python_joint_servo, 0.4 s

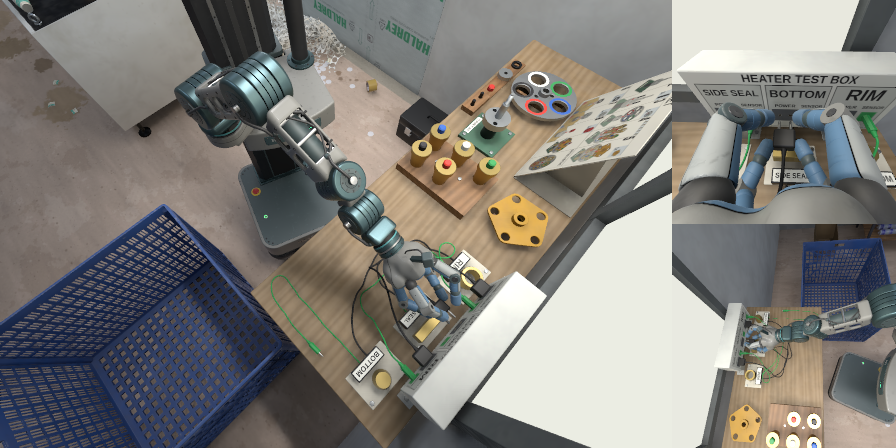R joints 54 -80 48 82 4 -14 138, 795 150 163, 84 33 -43, -2 -77 -64, 44, tips 0 -30 157, 29 0 158, 0 33 158, -33 0 158. Torso joints 568. Base. Camera 798 -79 834, -36 14 -92, 41 91 -2
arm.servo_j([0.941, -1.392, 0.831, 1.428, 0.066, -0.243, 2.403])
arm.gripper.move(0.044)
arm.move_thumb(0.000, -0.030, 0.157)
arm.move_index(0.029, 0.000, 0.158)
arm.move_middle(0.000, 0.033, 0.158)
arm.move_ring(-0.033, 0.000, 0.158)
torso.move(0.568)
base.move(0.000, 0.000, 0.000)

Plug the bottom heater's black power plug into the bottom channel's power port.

arm.servo_j([0.889, -1.334, 0.861, 1.367, 0.063, -0.205, 2.393])
arm.gripper.move(0.029)
arm.move_index(0.030, 0.000, 0.157)
arm.move_middle(0.000, 0.011, 0.149)
arm.move_ring(-0.012, 0.000, 0.149)
